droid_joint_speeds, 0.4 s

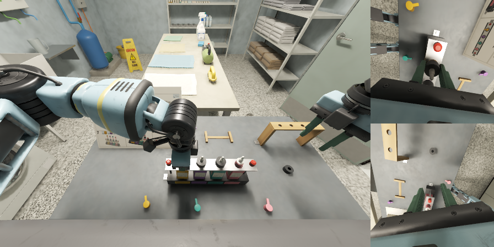R joints 138 76 -98 124 103 -100 114, 380 -363 1049, 0 0 -100, -91 -42 0, 42. L joints 120 16 -99 115 -88 81 8, 366 10 933, 0 0 -100, 100 -3 0, 33. Torso joints 427. Base. Head 0 48. Camera 182 0 1334, 67 0 -74, 0 -100 0

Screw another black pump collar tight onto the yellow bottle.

[0.00, 0.00, 0.00, 0.00, 0.00, 0.00, 0.00, 0.62, 0.00, 0.00, 0.00, 0.01, -0.01, -0.01, -2.19, 0.75, 0.000, 0.000, 0.000, 0.000, 0.00, 0.00]
